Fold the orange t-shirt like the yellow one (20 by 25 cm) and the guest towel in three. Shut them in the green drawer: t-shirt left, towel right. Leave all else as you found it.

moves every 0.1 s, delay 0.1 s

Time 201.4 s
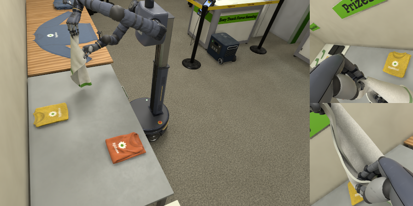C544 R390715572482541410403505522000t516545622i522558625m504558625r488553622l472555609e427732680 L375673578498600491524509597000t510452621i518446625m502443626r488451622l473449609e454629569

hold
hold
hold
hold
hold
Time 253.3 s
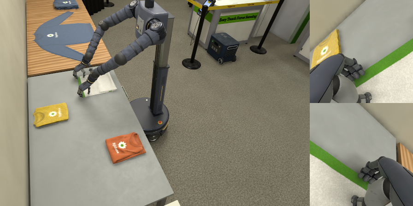C544 R353804626500600501409501459040t514520624i521575625m504574625r488575622l472577609e402709696 L378804571500600500591500541040t515481624i521426625m504426625r488425622l472424610e458704560

R500502500 L500502500
R500503500
Rt501499500 L500502500i499499500
R500503500 Li499499501
R500504500 L500503500
Lt501500501
Ri501500500
Lm500499501
hold
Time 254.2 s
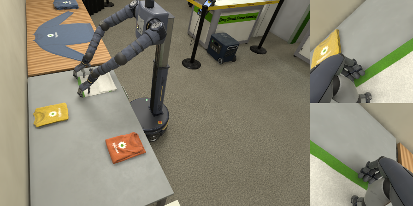C544 R353804626500600500409500459040t515519624i521574625m504574625r488575622l472577609e402709695 L378804571499600500591501541039t514480625i521426626m504426625r488425622l472424610e458705560

R501504500t501503500i500499500r500494500l500494500 L501503500t501496499i500503499m500501500r500507500l501507500
R502505501t501511498i499495499m500498499 L502503500t501492498i500505499m500502499
R503504501t502521495i499489498m500495499 L502504501t501485497i500509499m500504499
R503504502t503530490i499484496m500491498r500498500l500498500 L503503501t502479495i500511498m500505499
R503504502t502525491i500485496m500491498r500497500l500497500 L503503501t503473491i500515496m500508498r500502500l500501500
R503503502i500489498m500493499r500495500l500495500 L503503501i500512496m500508498r500504500l500503500
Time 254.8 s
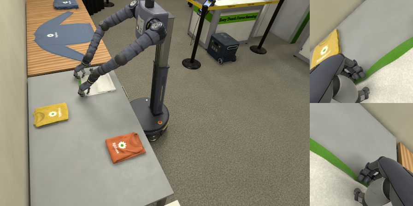C544 R354805626500600500409500459011t517540619i520564623m504568623r488569622l472571609e402709696 L378805572499600500591501541019t516466622i521435624m504430624r488432622l473430610e459705560

R503502502t501511496i500490498m500494500r500495500l500495500 L503502501t501487495i500510497m500507499r500505500l500505500
R504503502m500494500r500495500l500495500 L504502501t501490496i500510498
R504503502t501513495i500488497m500494499r500495500l500496500 L504503501t501487494i499512497m500505499r500503500l500504500
R504504503m500494499r500496500l501496500 L503504502t501487494m501505499r500503500l500504500
R503504503t501515493i499486495m500493498r500497500l501497500 L503504502t502484493i499514496m501506499r500503500
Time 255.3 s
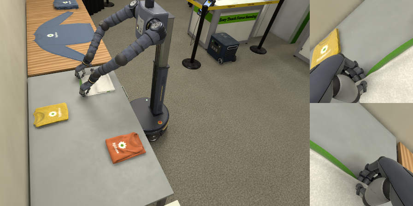C544 R356805626500600500409500459002t517545619i521561624m504562624r488562622l472564609e402710697 L380805572499600500591501541003t517456620i521439624m504437623r488438622l473436610e460705559

R503504502500500499500t501516493i499486495r500497500l500497500 L504504501t502483492i500514495
R503504502t501517492i499485495m501492498 L505504501t502482491i500516494m500507498r500502500l500502500
R504504503t502517492i500484495 L504505501t502481491r500503500
R504505503t502518491i500483494m501492497r500498500l500498500 L503504501m500507498l500502500
Rt502519491i500483494m500492497 L503504501i499517494
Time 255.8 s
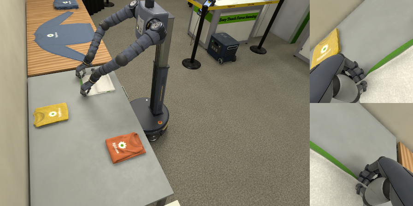C544 R357804627500600500409500459001t517545620i520561625m504560624r488558622l472560609e402710699 L381805573499600500591501541001t517456620i521440624m504439624r488442622l473440610e460705558

R502505501 Lt502480490m500508497
Rm500491497r500499500 Li500518494r500501500l500501500
R501505501t502520490i499482493r500499500l500499500
Rr500498500 L502504500t502479489i500518493r500501500l500502500
Li499518493m501508497r500501500
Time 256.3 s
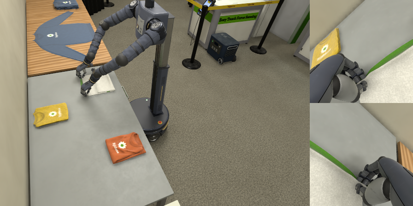C544 R357804627500600500409500459001t517545620i521561625m504560625r488556622l472558609e402710699 L381805573499600500591501541001t517456621i521440625m504439624r488444622l472442610e460705557

Rm500490496
hold
Rl500499500
hold
R501505502
hold
R501503502500500500500i499481493 L501503502
R503501503500500501500 L503500502499500501500
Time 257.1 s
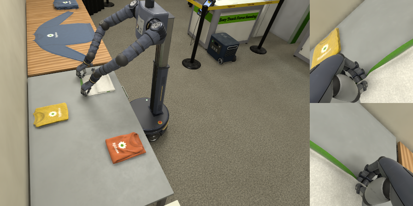C544 R357804627500600500409500459000t517545620i521561625m503560625r488555622l472556609e402710699 L382805573499600500591501541001t518456621i522440625m505440625r488445622l472443610e461705557

R505498503499500503500t502521490 L505497503498500502500
R506494504498500504500m501490496r500499500 L506493503498500503500t501478489m500509497
R507490504498500505500 L506489503498501505500r500501500
R507487504497501507500t502522489i499480492l500499500 L508486504497501507500i498519493
R509487503497500508500m501489496r500499499 L510487503497500507500t501477488m500509496l500501500
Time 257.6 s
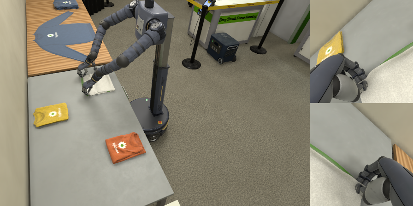C544 R360801629493600497409492459000t517545621i521561626m504560625r488554622l472556609e402710705 L384801574493600496591508540001t518456621i522440625m504440625r488445622l472443610e463704554

R510488504497500508500 L510488503497500507500r500501500
R510489504496500508500r500499500 L509489504497500508500t501476488i497519492m500509496l500501500
R510489504496500508500i499479492l501499500 L510490505497500508500e508501492
R510490505497500508500t502523488 L510490505496500508500m501510496r500501500l500501500
R509490505496500508500m500489495r500499500e503501511 L510490504496500508500i497520492
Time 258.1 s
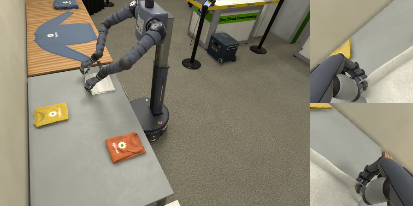C544 R364795631478597491411476460000t517545621i521560626m504559626r488553622l472555609e404712714 L389795576479597490589523539000t518455621i522441626m503440625r488446622l472444610e468704548

R510492505496500507500l500499500 L510491504497500508500
R510492504497500508500m501488495 L510492504497500508500
R510493504497500508500 L510493504496500508500t503476488
R510494505496500508500i499479491 L511494504496500508500
R510494505496500508500i499478491 L510495504496500508500
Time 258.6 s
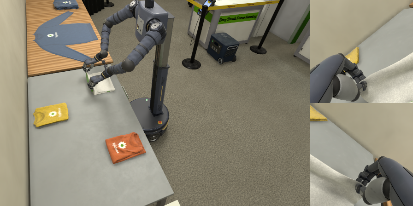C544 R369790633464592484416461462000t517545621i520560626m504559626r488552622l473554609e407714719 L393790578464592484584539537000t516455621i518440626m504441625r488447622l472445610e473707545

R511495505496500508500 L510495505497500508500t503476487i502522491r500501500l500501500
R510495505497500508500 L511495505497500508500e503505501
R511495505497500508500 L511495505496500508500
R511495505496500508500r500499500 L511496505496500508500
R511497505496500508500 L512497505496500508500
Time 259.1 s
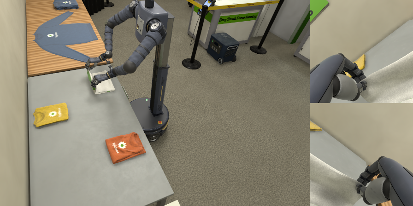C544 R374786635451585479423447465000t516545621i518560626m505559626r488552622l473554609e410717723 L398786581451585478577553534000t516455622i519440626m504441626r488448622l472446610e475710545

R511498505496500508500 L512498505496500508500
R512499505496500508500e505507501 L511499505497500508500
R512501505497500508500e506507499 L511501505497500508500
R511503505497500508500t503523488e508509499 L511503505496500508500
R511505506496500508500e509510498 L512504505496500508500
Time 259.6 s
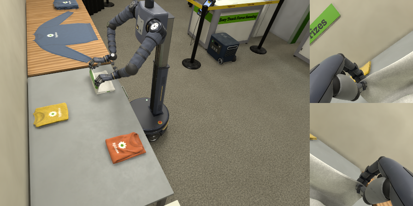C544 R380786638440575473432434469000t516545621i518560626m505559626r488551622l473554609e414721724 L404785583440575473569566530000t516455621i519440626m504441626r488448622l472446610e478715547

R512507506496500508500 L513506506496500508500m500510495
R513507505496500508500 L512507506497500508500
R513508506496500508500 L513509506497500508500
R513509505496500508500 L513509505496500508500e511518512
R513510506497500508500 L513510506496500508500e516520513
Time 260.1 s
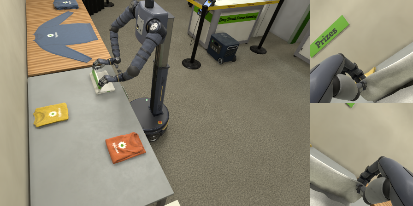C544 R386789640430563468442423474000t516546621i518561626m505559627r488551622l473554609e419726723 L410789586429563469558577525000t516454621i519440626m503441626r488448622l472446610e481722553

R513510506497500508500 L513510506497500508500e518521513
R513511506497501507500 L513511506497500507500e515519514
R512512505497501506500m500488494 L512511505497500506500e511516515
R511511505498500506500 L511511504498500505500e510513514
R509509504498500505500 L509510504498500505500e510512513
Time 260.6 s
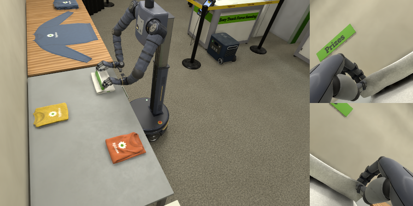C544 R392794643422552465453414479000t516546621i518561626m504559627r488551622l473554609e426733720 L416794589422552465548585521000t516454621i519440626m503441626r488448622l472446610e489732560

R507508504499500503500 L507508503e509510511
R504505502499500502500 L505505502499500502500e506506507
R502502501 Le503503503
hold
hold
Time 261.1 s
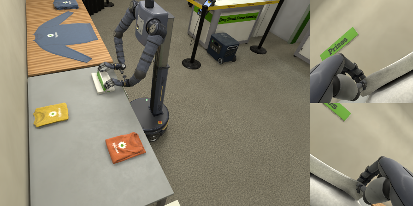C544 R395797644420547464457412480000t516546621i518561626m504559627r488551622l473554609e430736717 L419796590420548464544588519000t516454621i519440626m503441626r488448622l472446610e493736564

hold
R503501501 L503501501
R506501503 L507501503
R510502504500500499500 L510502504500499499500
R511502505 L512502505501499499500
R511502505501500498500 L511502505501500499500
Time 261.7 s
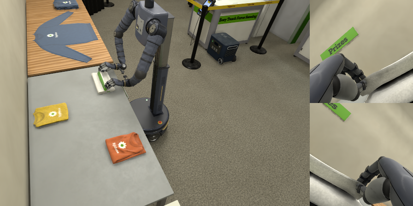C544 R397797645420548464456412480000t516546621i518561626m504559627r488551622l473554609e431736718 L421797591420548464544588519000t516454621i519440626m503441626r488448622l472446610e494737564

R509501504 L509501504501500498500
R505500502501500498500 L505500502501500497500
R501499501501500497500 L502499501501500497500t503477488i501522491
R500498500501500496500t502516493i502482493m501491495r500502500l500501500 L500498499501500497500t502484493i501518494m501508497r500499500l500499500
R500497500502500496500t500500501i503492497m500497497r500507500l500506500 L499498500502500497500t500500499i502508497m501503498r500494500l500495500
